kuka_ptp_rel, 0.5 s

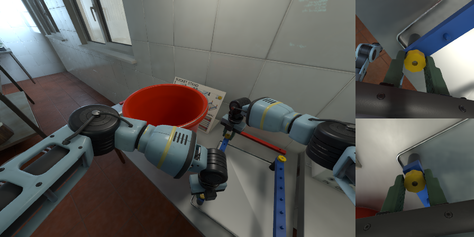R joints 105 29 -99 54 -88 76 72, 637 -287 101, 0 0 -100, -73 -68 0, 31. L joints 111 -5 -109 97 86 -72 -70, 342 -96 103, 0 0 -100, 11 -99 0, 31. Torso joints 443. Base. Head 0 40. Camera 178 0 616, 77 0 -64, 0 -100 0

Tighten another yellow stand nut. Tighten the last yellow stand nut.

R: PTP_REL {A1 -0.01, A2 -0.06, A3 0.07, A4 -0.19, A5 0.03, A6 0.26, A7 58.85}
R: GRIP(21.3)
L: PTP_REL {A1 1.07, A2 -0.41, A3 -0.97, A4 0.04, A5 0.94, A6 1.19, A7 -57.88}
L: GRIP(21.2)
